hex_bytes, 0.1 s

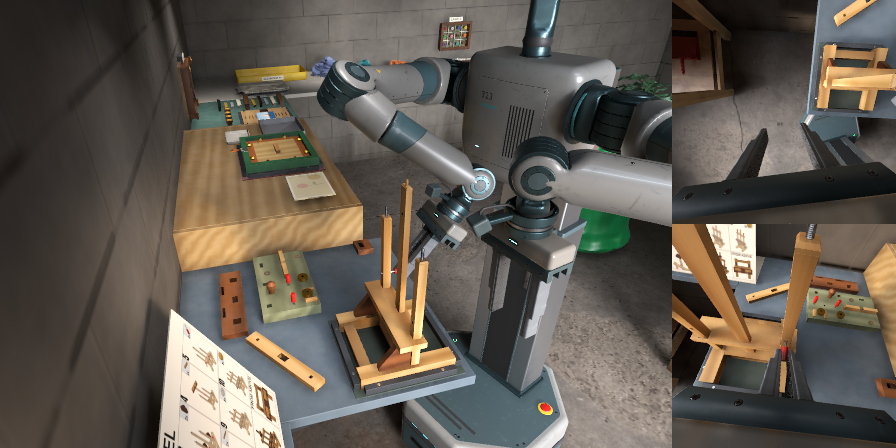R 136 617 837, -60 79 -16, -26 0 97, 10. L 271 499 549, 4 100 1, -44 0 90, 60. Base. Camera 759, -1 50 86, 100 3 0

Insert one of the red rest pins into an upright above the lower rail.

818804813800800800FFF80080080080080080088E800800800
